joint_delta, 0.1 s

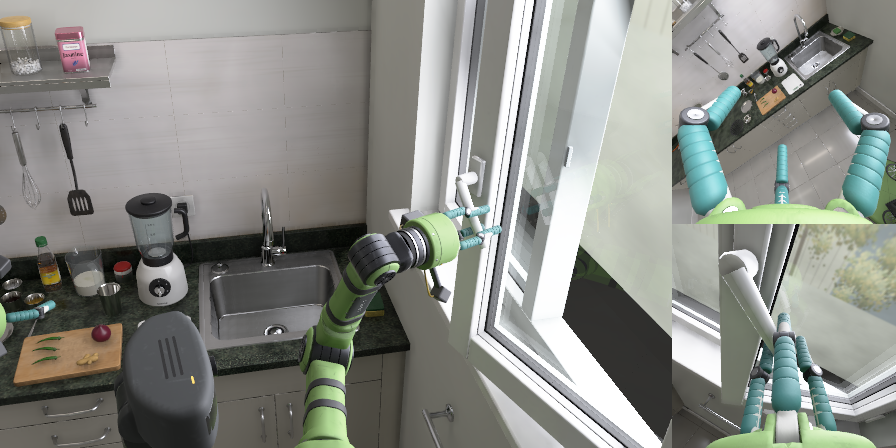R joints 87 9 17 116 -56 -90 -79, 366 -543 1630, 36 -93 -3, -57 -25 78, 32. L joints 116 63 -38 128 -87 100 52, 381 220 1563, 88 -24 -40, -26 -97 0, 102. Torso joints 913. Camera -495 -119 2173, 85 -17 -51, -19 -98 0

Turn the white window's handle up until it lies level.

R541542469486517468351468 T501
